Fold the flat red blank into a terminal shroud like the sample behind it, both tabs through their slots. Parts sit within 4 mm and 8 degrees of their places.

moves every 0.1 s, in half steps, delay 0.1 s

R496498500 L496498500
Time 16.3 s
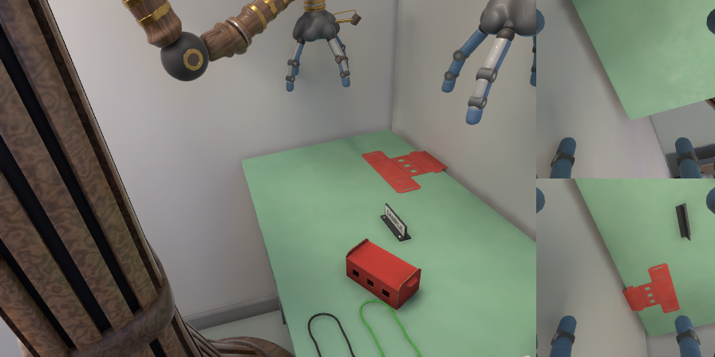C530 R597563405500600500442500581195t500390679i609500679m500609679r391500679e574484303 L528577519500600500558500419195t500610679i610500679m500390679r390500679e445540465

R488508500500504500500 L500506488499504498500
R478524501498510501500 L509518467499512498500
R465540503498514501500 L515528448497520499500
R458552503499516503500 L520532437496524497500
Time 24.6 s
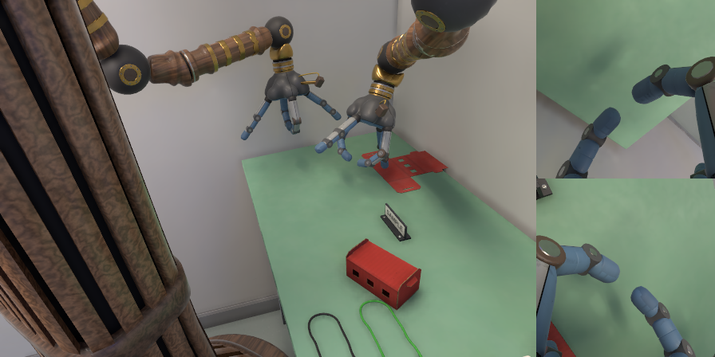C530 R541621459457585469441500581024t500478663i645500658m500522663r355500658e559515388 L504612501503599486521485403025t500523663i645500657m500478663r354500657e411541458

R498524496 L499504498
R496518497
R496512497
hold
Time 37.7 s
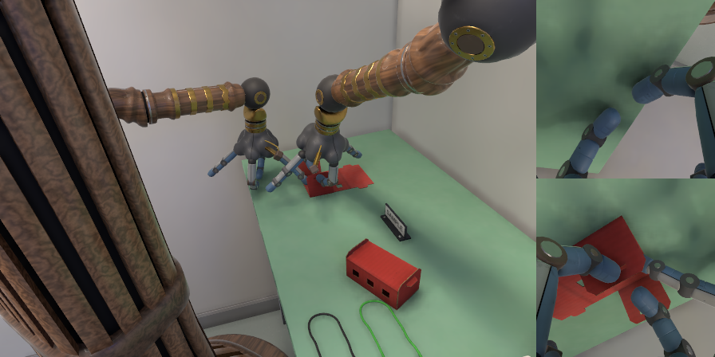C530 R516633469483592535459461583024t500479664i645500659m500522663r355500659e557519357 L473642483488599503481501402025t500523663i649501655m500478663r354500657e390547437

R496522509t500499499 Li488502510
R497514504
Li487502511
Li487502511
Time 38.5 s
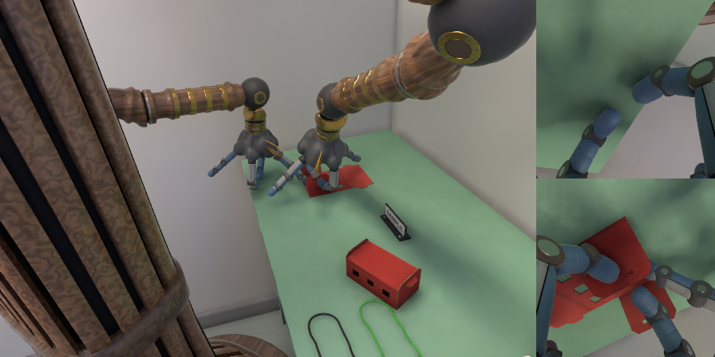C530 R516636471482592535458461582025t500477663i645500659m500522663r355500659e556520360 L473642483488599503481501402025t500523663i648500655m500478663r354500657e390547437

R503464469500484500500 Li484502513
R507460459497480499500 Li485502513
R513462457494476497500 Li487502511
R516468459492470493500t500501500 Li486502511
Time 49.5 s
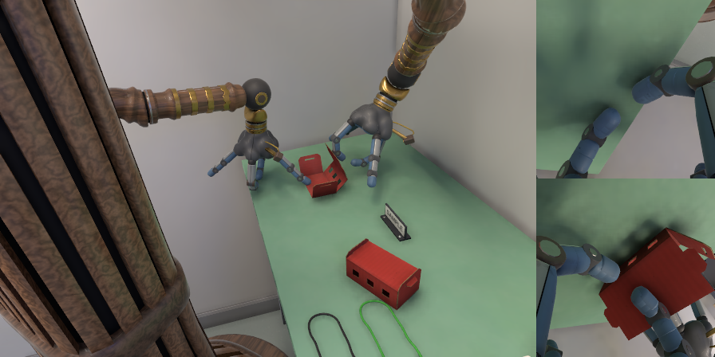C530 R539631478444582489419443484025t500478663i645500659m500522663r356500659e561506407 L472643483486599503480500402025t500523663i653500650m500478663r354500657e390547437

R454510491500500496500 Li496500503
R454510491501500490500 Li496501503
R458504491503500489500 Li496501503
R466498492503500489500e515488494 Li496501503
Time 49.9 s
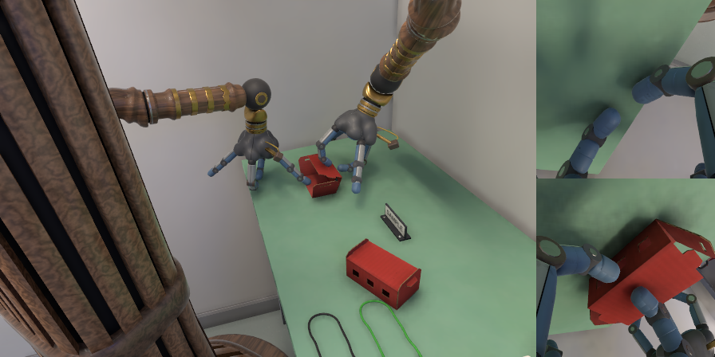C530 R530633476446584489418445484024t500478663i645500659m500522663r356500659e562507403 L472643483486599503480500402025t500523663i653500650m500478663r354500657e390547437

R472496495501498490500 Li496500503
R477498496501500493500 Li496500503
R485498497502500495500 Li495500503
hold
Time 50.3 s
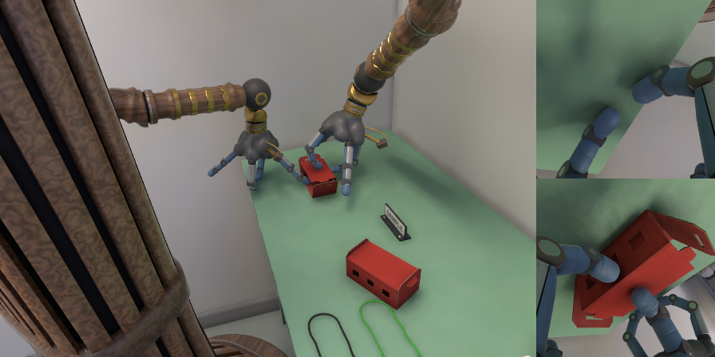C530 R523633475453588491414452483025t500478663i645500659m500522663r356500659e565504401 L472643483486599503480500402025t500523663i653500650m500478663r354500657e390548437

R497498499500500500500t500500499
hold
Li495501504
R500498500 Li495501503
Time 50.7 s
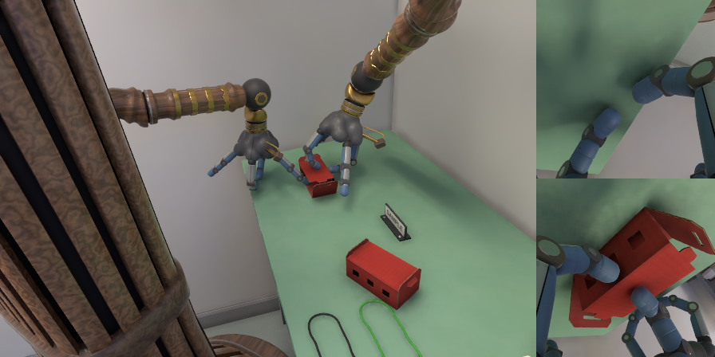C530 R522633475454588491413453483025t500478663i645500659m500522663r356500659e565504401 L472642483486599503480501402025t500523663i653500650m500478663r354500657e390548437

R505498502
hold
R500500500
hold
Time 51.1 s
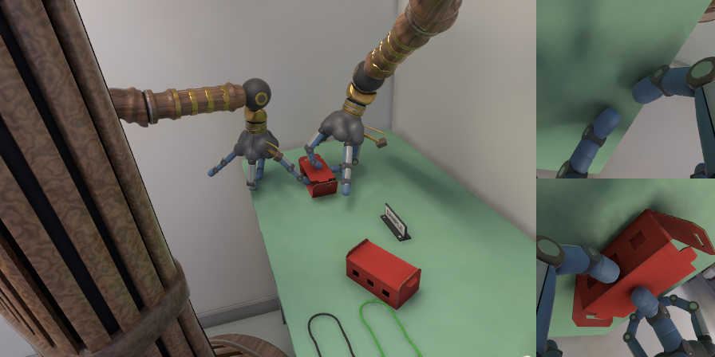C530 R523633475454588491413453483025t500478662i645500659m500522663r356500659e565504401 L472642483486599503480501402025t500523663i653500650m500478663r354500657e390548437

hold
hold
hold
hold
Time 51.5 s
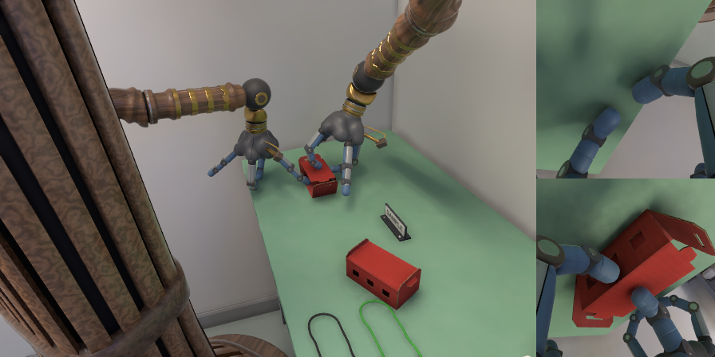C530 R523633475454588491413453483025t500478662i645500659m500522663r356500659e565504401 L472642483486599503480501402025t500523663i653500650m500478663r354500657e390548437

hold
R497500499
R497502499
hold
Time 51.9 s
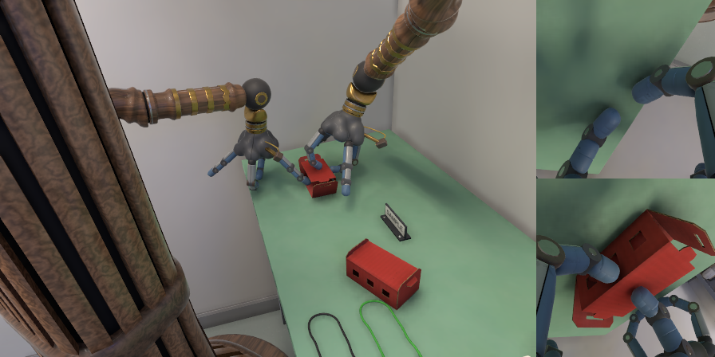C530 R523633475454588491413453483025t500478662i645500659m500522663r356500659e565504401 L472642483486599503480501402025t500523663i653500650m500478663r354500657e390548437

hold
hold
Ri504500496r495500496 Li496500503
Ri492500506r506500505 Li496500503
Ri488500510r512500510 Li496500503
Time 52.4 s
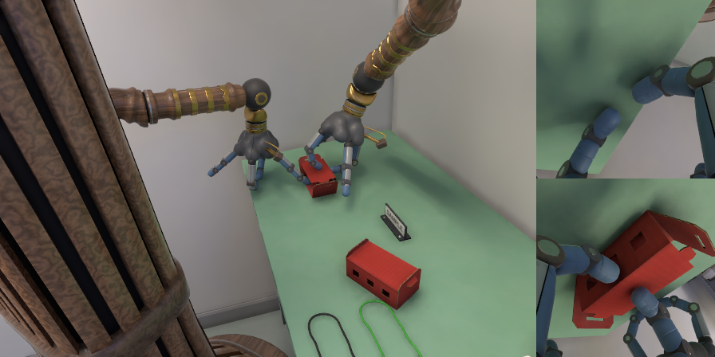C530 R523634475454588491413453483025t500478662i645500658m500522663r355500658e565504401 L472642483486599503480501402025t500523663i653500650m500478663r354500657e390548437

Ri488500510 Li495500503
Ri487500509r513500509
Ri487500508r513500509
Ri486500508r513500508
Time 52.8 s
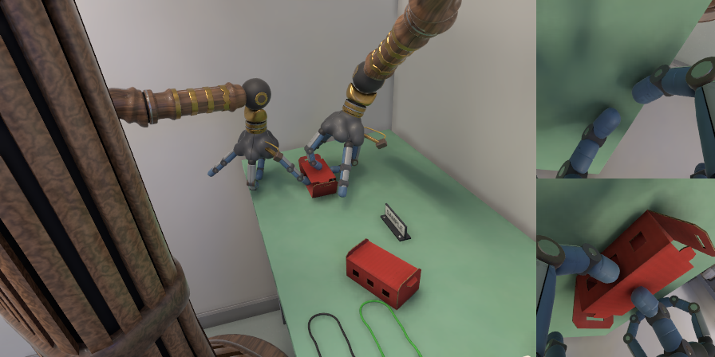C530 R523634475454588491413453483025t500478662i632500669m500522663r365500667e565504401 L472642483486599503480501402025t500523663i653500650m500478663r354500657e390548437

Ri486500507r514500508
Ri486500507r514500507
Ri486500506r514500507
Ri485500506r515500506
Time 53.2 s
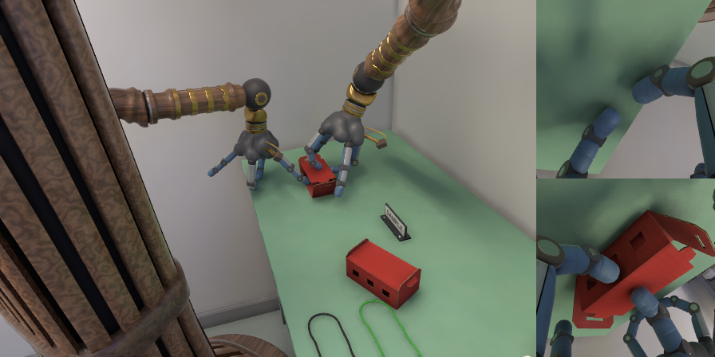C530 R523634475454588491413453483025t500478662i613500680m500522663r384500678e565504401 L472642483486599503480501402025t500523663i653500650m500478663r354500657e390548437

Ri485500505r515500505
Ri505500497r495500497
Ri506500497r495500497
Ri485500504r515500504
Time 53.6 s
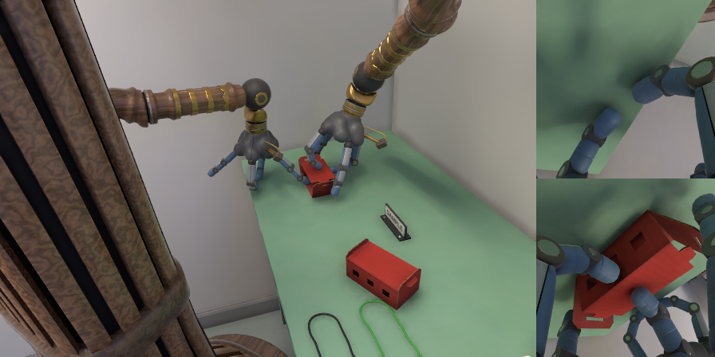C530 R523634475454588491413453483025t500478662i599500685m500522663r398500684e565504401 L472642483486599503480501402025t500523663i653500650m500478663r354500657e390548437

Ri485500504r515500505
Ri485500504r515500504
Ri486500502r515500503
Ri487500502r515500503
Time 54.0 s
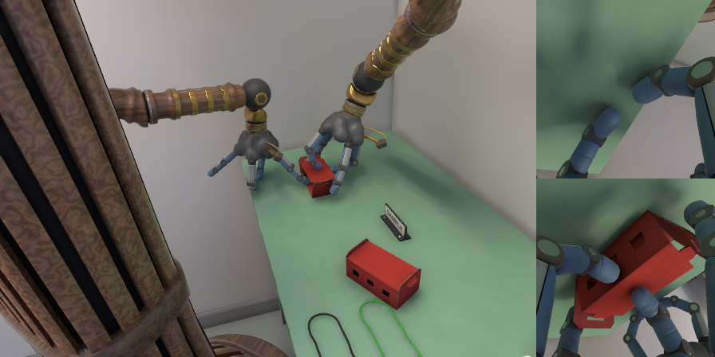C530 R523634475454588491413453483025t500478662i589500687m500522663r408500686e565504401 L472642483486599503480501402025t500523663i653500650m500478663r354500657e390548437

Ri488500501r514500502
Ri492500500r509500501
Ri494500500
Ri494500500r505500500
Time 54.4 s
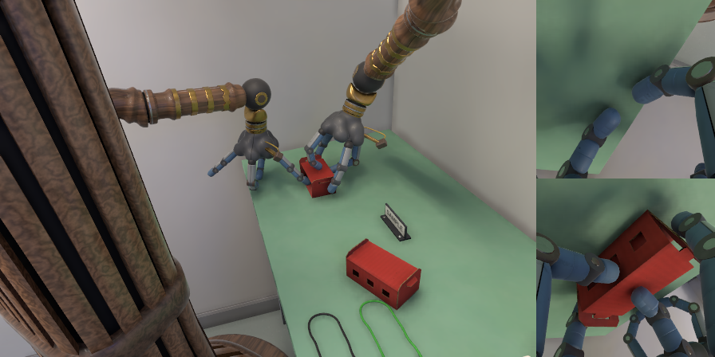C530 R523634475454588491413453483025t500478662i575500689m500522663r424500689e565504401 L472642483486599503480501402025t500523663i653500650m500478663r354500657e390548437

Ri494500499 Li496501503
Li496501503
Ri495500499r503500499 Li496501503
Ri493500499r500500499 Li496500503
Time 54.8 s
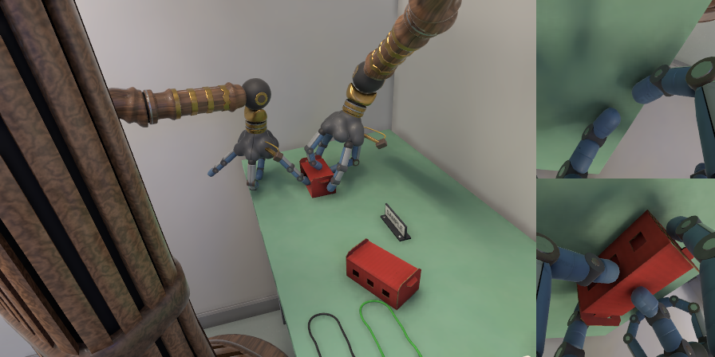C530 R523634475454588491413453483025t500478662i570500688m500522663r428500689e565504401 L472642483486599503480501402025t500523663i653500650m500478663r354500657e390548437

Ri491500499r504500499 Li496500503
Rr505500499 Li496500503
Ri493500500r506500499 Li496501503
Rr508501499 Li496501503
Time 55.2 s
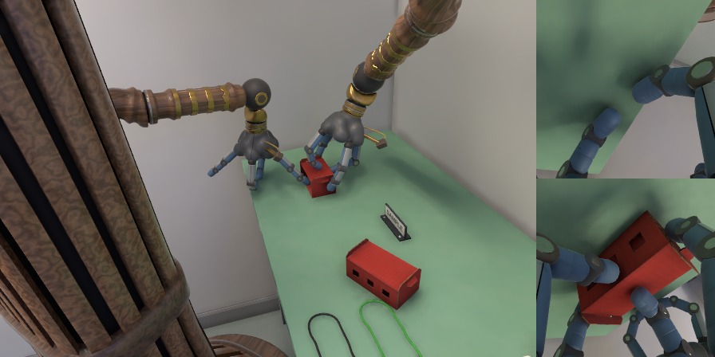C530 R523634475454588491413453483025t500478662i568500687m500522663r431500688e565504401 L472642483486599503480501402025t500523663i653500650m500478663r354500657e390548437

Rr510501499 Li495501503
Rr510501499
hold
hold
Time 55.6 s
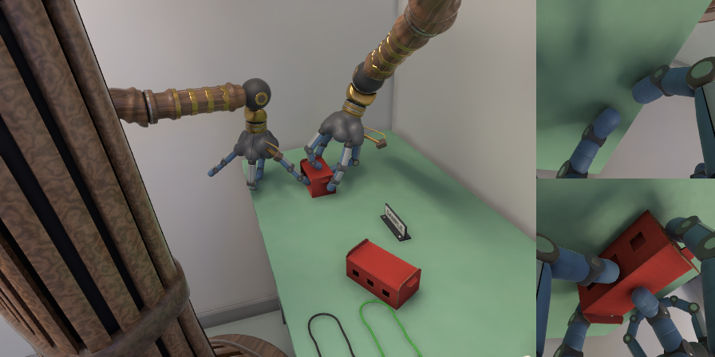C530 R523634475454588491413453483025t500478662i569500687m500522663r432500687e565504401 L472642483486599503480501402025t500523663i653500650m500478663r354500657e390548437

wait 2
R499498498500502500500t500487505i531500496r469501496 L494498497501500511500
Rt500490501i577500470r421500470 L492490498500502509500
R499498498500502500500t500497499 L490488499500502504500i497500502
R496498497500502500500 L486490499500500500500i499500499
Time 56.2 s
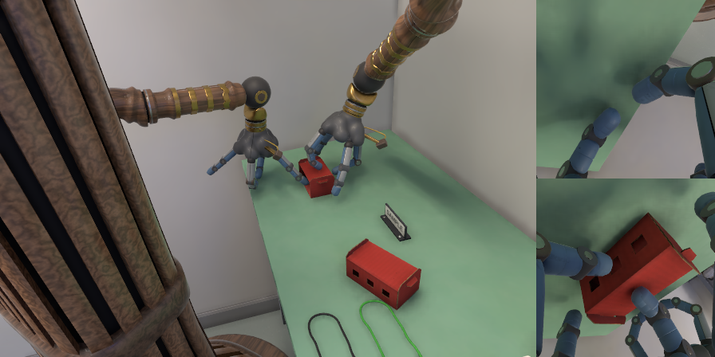C530 R524634475454588491413453484035t500468665i618500676m500523663r382500676e565505401 L472641483486599503480500402025t500523663i648501655m500478663r354500657e390548437

R496498497502502499500 L478486501500500500500i500499498
R499494498t500502500 L471480505i504499496
R504484500t500504500r499500499 L467474507i504500496
R507474501501500497500t500505500 L467470507i504500496
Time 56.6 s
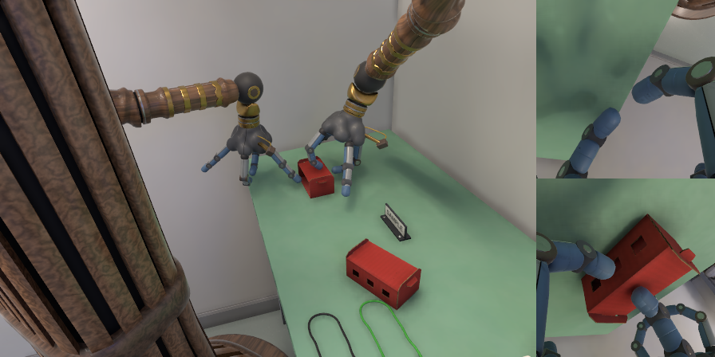C530 R524633474454588492413453485030t500472663i645500658m500523663r354500658e566504400 L467637484487599503480500402025t500523663i644500659m500478663r354500657e386548434

R513462502500500496500t500502499m500499499 L471462505i503500497
R515454503499500494500t500503498i497500502m500494497r503500503e526464502 L472456504
R523440505501500493500t500502500i501500500m500499500r500500499e534452500 L477450504
R525432504502500492500m500501501e536448494 L481446503
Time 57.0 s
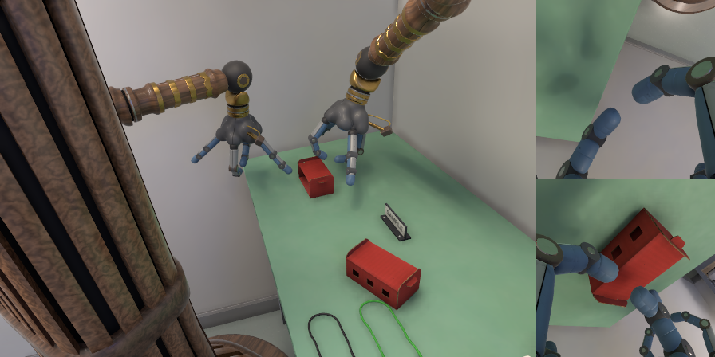C530 R528624475458590493411457485023t500477662i644500659m500520662r355500658e570499398 L461629485487599503480500402025t500523663i644500659m500478663r354500657e381548430

R525432504502500492500r499500499e533450493 L485448502
R523442504501500493500 L489458501
R512466500500500496500r497500497 L494476501
R500488500r496500496 L496492500
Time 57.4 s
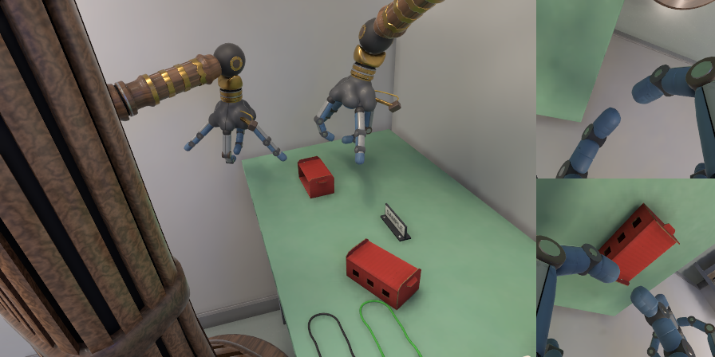C530 R534611476463593494409463484024t500478663i646500657m500522663r357500660e578487396 L459619485487599503480500402025t500523663i644500659m500478663r354500657e379548428

hold
hold
hold
hold
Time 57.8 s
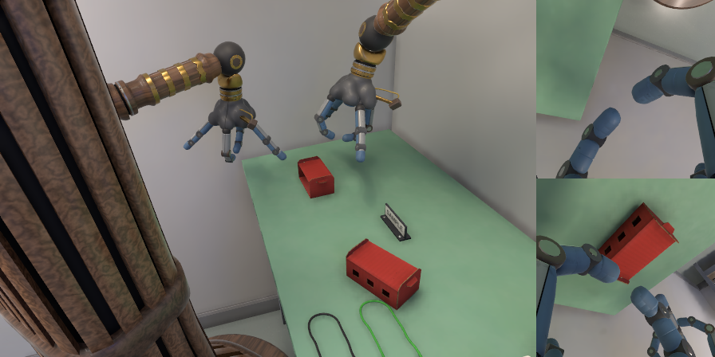C530 R534611476463593494409463484024t500478663i646500657m500522663r357500661e579487396 L459618485486599503480500402025t500523663i644500659m500478663r354500657e379548429

hold
hold
hold
hold
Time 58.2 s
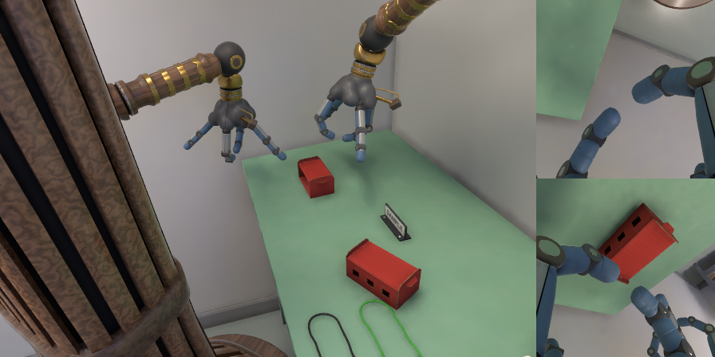C530 R534611476463593494409463484024t500478663i646500657m500522663r357500661e579487396 L459618485486599503480500402025t500523663i644500659m500478663r354500657e379548429

hold
hold
hold
hold
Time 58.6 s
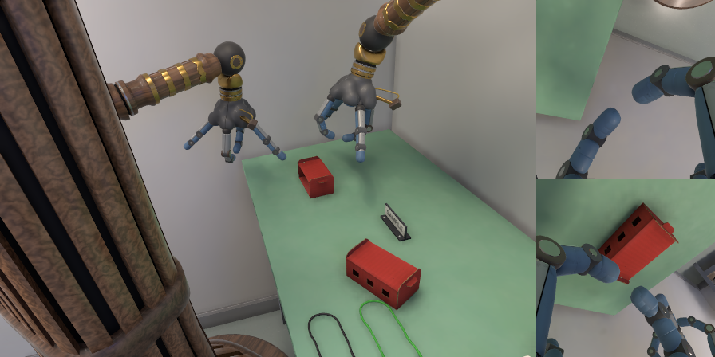C530 R534611476463593494409463484024t500478663i646500657m500522663r357500661e579487396 L459618485486599503480500402025t500523663i644500659m500478663r354500657e379548429

done
